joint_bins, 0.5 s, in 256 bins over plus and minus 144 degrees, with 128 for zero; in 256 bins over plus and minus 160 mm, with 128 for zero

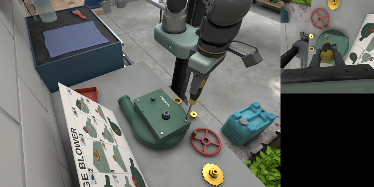R joints -50 46 14 56 -11 79 -43, 399 551 293, 0 -1 -100, 96 27 0, 32. Torso joints 584. Camera 704 757 629, -32 -59 -74, -87 50 -2

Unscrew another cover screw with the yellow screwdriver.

123 128 117 128 137 128 180 52 128
